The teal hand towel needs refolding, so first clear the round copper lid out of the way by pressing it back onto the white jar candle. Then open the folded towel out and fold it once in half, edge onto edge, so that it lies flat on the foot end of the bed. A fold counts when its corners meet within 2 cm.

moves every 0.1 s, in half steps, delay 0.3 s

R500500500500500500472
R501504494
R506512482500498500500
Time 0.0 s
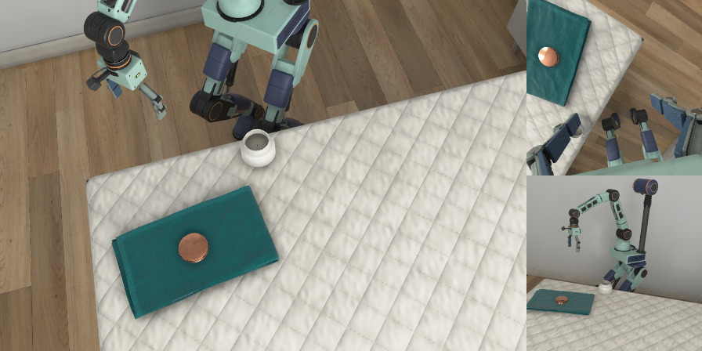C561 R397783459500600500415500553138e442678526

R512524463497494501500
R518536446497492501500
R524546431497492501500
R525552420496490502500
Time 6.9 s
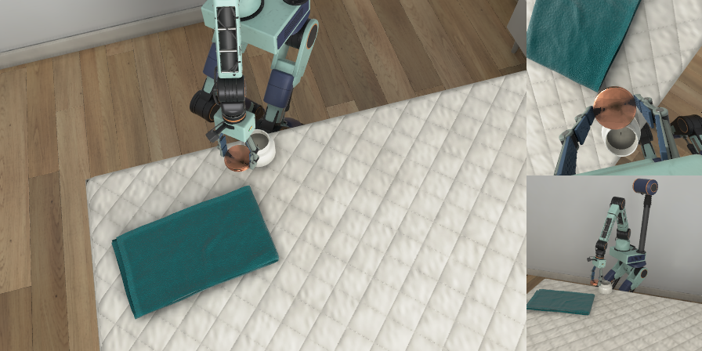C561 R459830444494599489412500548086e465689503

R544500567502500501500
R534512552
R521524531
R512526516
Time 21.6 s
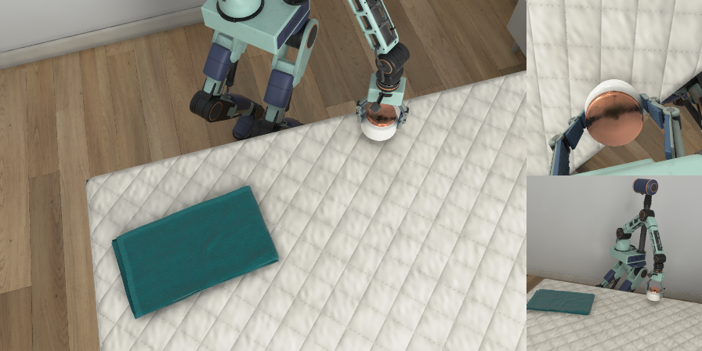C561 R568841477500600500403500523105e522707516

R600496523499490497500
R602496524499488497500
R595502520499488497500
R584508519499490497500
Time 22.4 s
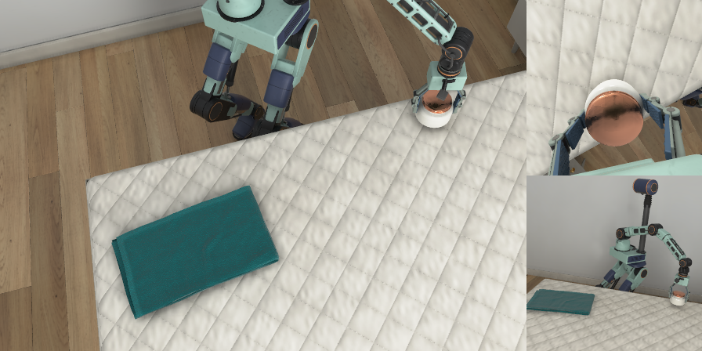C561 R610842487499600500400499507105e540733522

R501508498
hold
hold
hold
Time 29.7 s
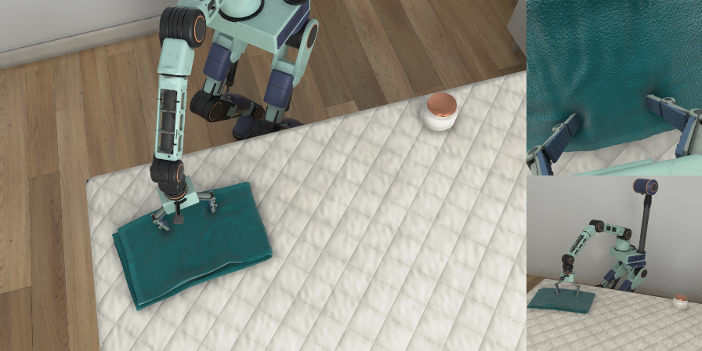C561 R419854407499600498407499463138e435734478

R494516550505510499500
R492516558506512497500
R492516562506514497500
R492516565506514497500
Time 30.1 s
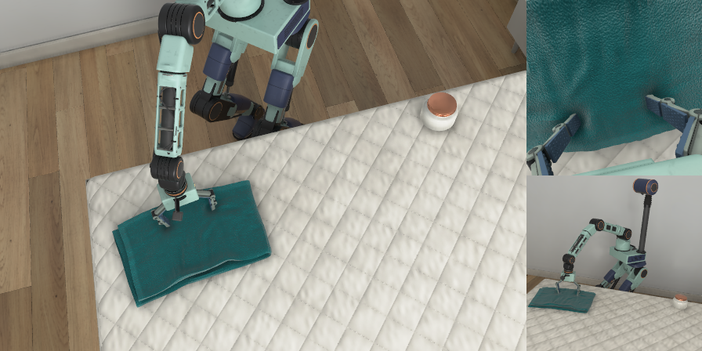C561 R419855410499600498406499465137e435731479

R495516564505514496500
R494516566505514496500
R492516565506514497500
R493516563506514497500
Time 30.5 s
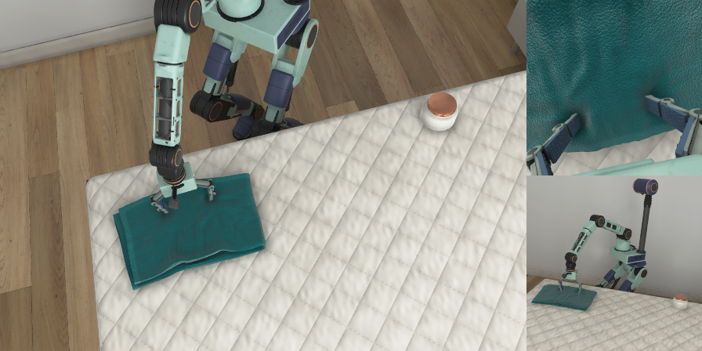C561 R417855420500600499404499474137e434725482

R494514554506512497500
R497512542505508499500
R500512528
R501512519504502498500
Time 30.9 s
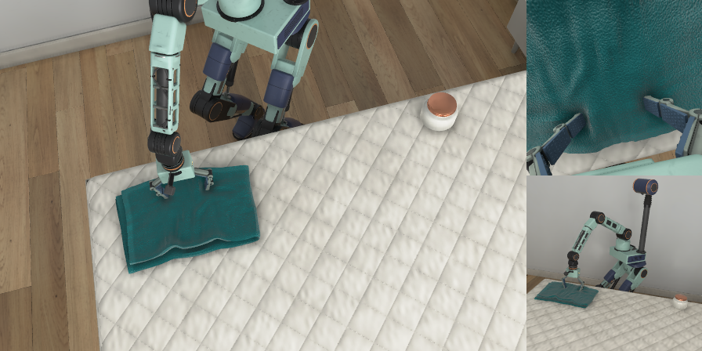C561 R416855431501600500402500483136e432719485

hold
hold
R499512525
R499512538503498499500
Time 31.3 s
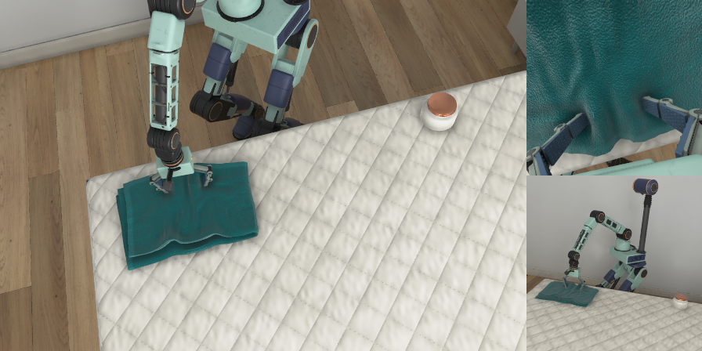C561 R416856433501600500401501485135e432717486

R496512551503496499500
R495512560503496499500
R495510564503496499500
R496510562504496500500
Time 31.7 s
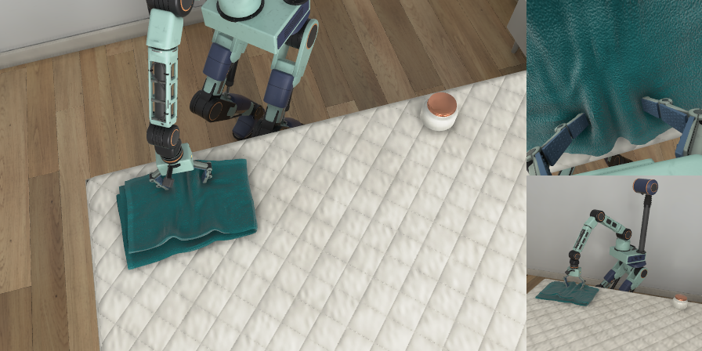C561 R415856437501600500401501484134e431716487

R497510554503496502500
R497508542
R499496530503498499500
R499482518
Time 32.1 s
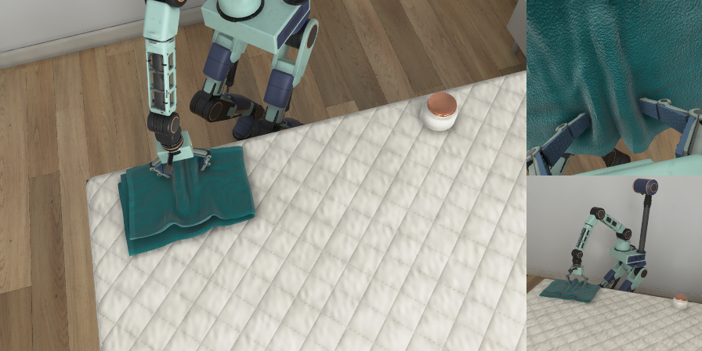C561 R414856448500600501402500481133e429712491

R500466507
R502450504
R502438501
R500438500
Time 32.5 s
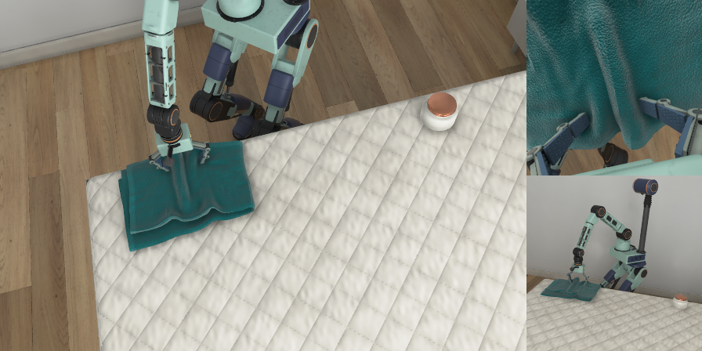C561 R414853452500600501402500479133e429708493

R500462500
hold
hold
R491498492500500500460
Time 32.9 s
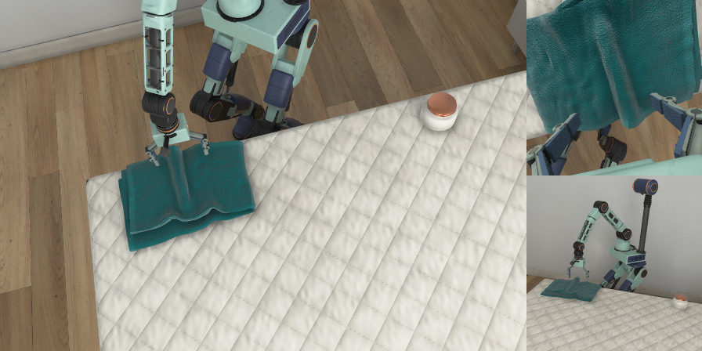C561 R414841452500600501402500479137e432700499

R475494483500500500460
R454490468500500500460
R437488457500500500460
R424486447498498499460
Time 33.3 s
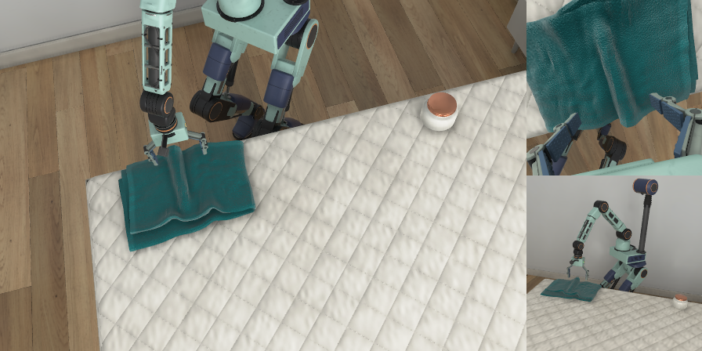C561 R412840451500600502402500479133e432699500

R418484441497498501460
R417482440497500501473
R415484439
R412492440499498502500
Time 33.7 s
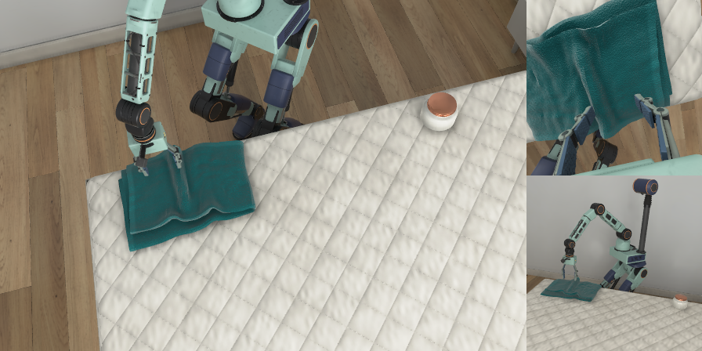C561 R398837441501600501402501479080e425705498

R419504444
R444532461
R471558479497500501500
R492558491
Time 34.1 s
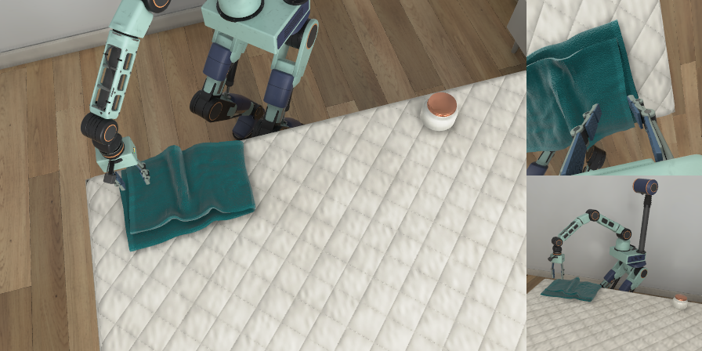C561 R379834428500600501403501478060e417718494

R498542496
R499530497
R500526500
R500514500
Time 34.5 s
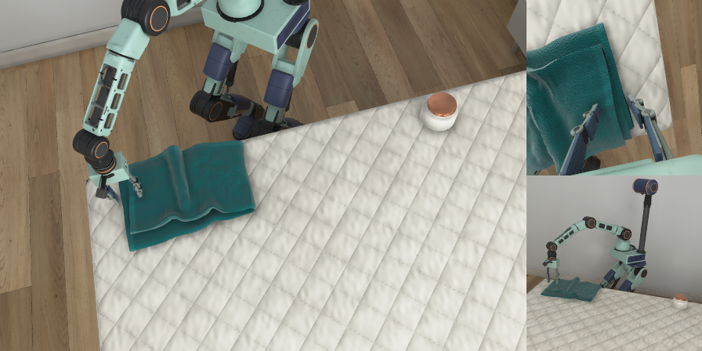C561 R373845424501600501403501478060e412732490

hold
hold
R506506501499500502488
R512504503499500502476
R514504504
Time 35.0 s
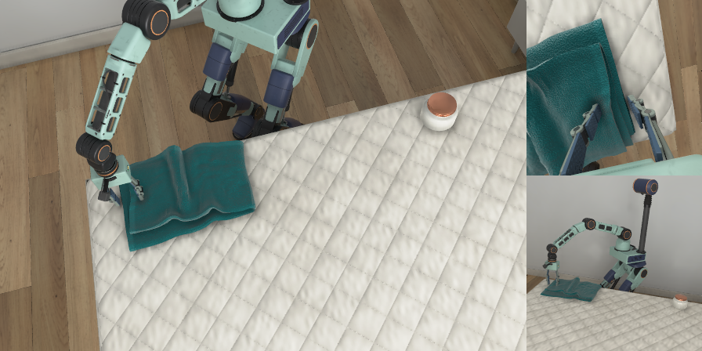C561 R373849424500600500403501478060e412735489

R514504504500500500490
R514506504500500500490
R512506503502500501490
R514508504502500501490
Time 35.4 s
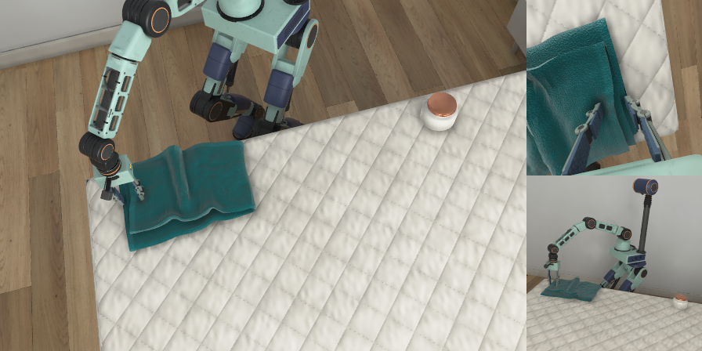C561 R375849424500600500403500478043e412733489

R514508504500500500490
R514506504500500500490
R510506503500500500490
R506506501500500500491
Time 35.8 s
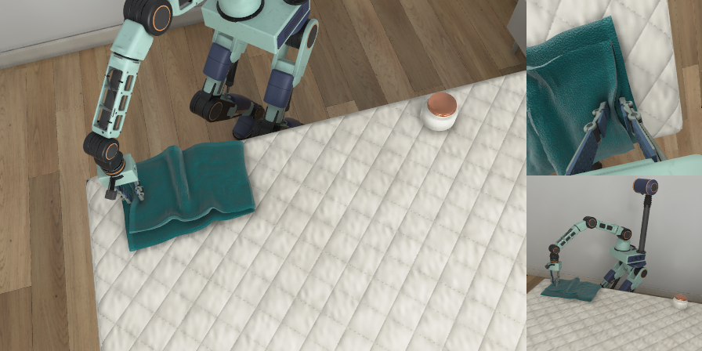C561 R378849425500600500403500477027e414731489

R504504500500500500491
R503500502500500500491
R503496502501500498495
R506486501501500498495
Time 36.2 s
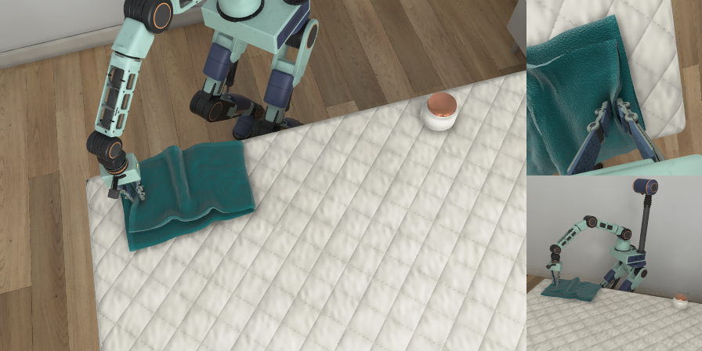C561 R379849425500600500403500477017e414730489

R511472502
R516460505
R520460505
R512476503
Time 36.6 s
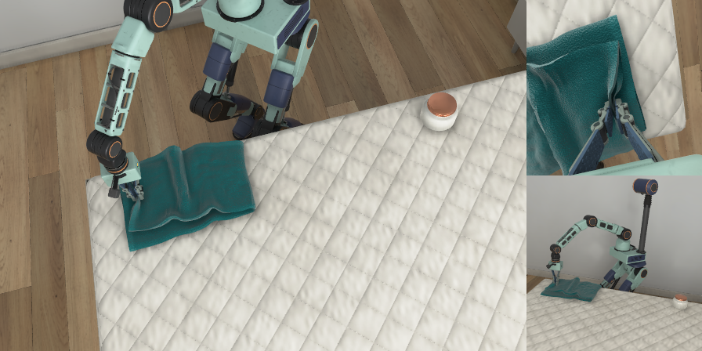C561 R380847426500600500403500477007e415728490

R504492500
hold
hold
hold
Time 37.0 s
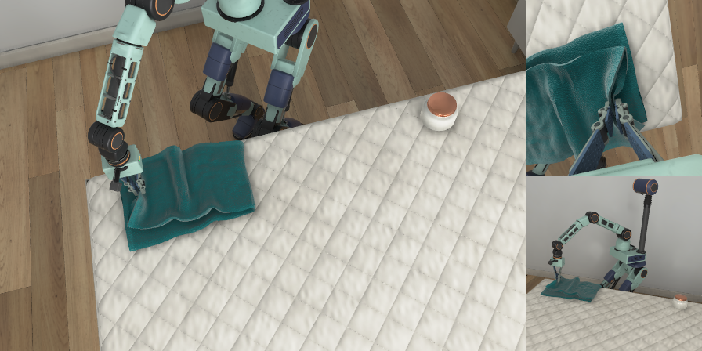C561 R383840426500600500403500477006e417721492

hold
hold
hold
hold
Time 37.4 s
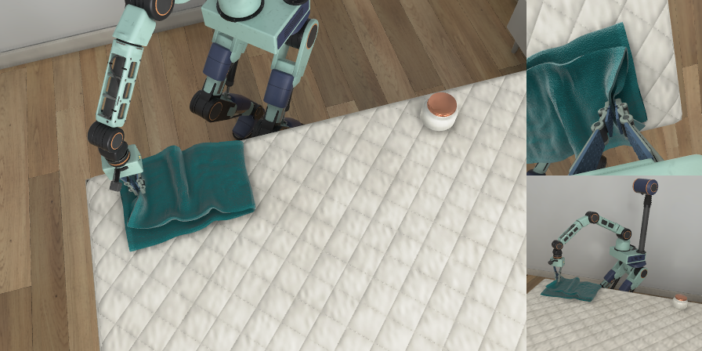C561 R383840426500600500403500477006e417721491

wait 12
R504488500
R512472503
R523448504
R533428507500502500500
R542414508
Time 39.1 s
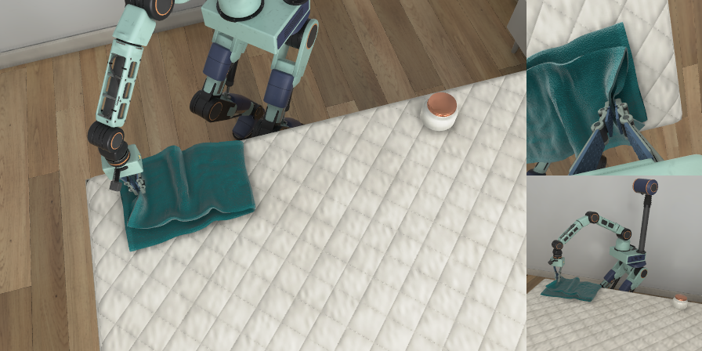C561 R384839426500600500403500477006e417721492

R550412510
R558414511
R565416515
R572424516
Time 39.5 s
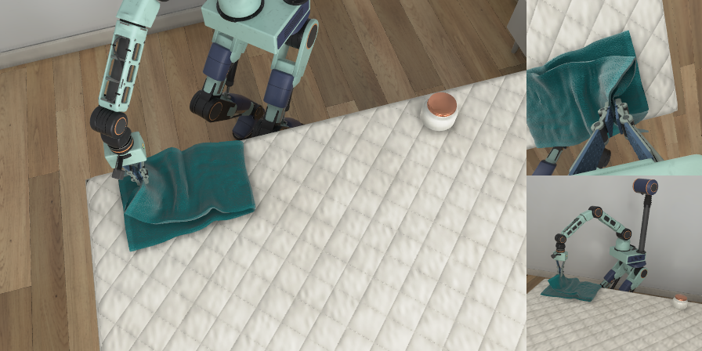C561 R390824428500600499402500478006e423709496

R576428516
R581434517
R583436516
R585444517
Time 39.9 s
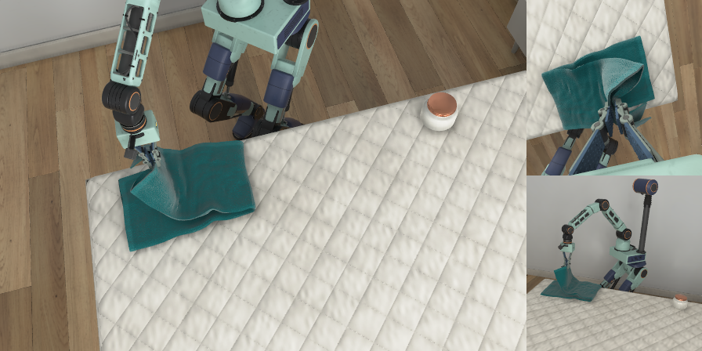C561 R405806431500600499402499478006e433695504

R589450517
R593456519
R595460520
R599466520
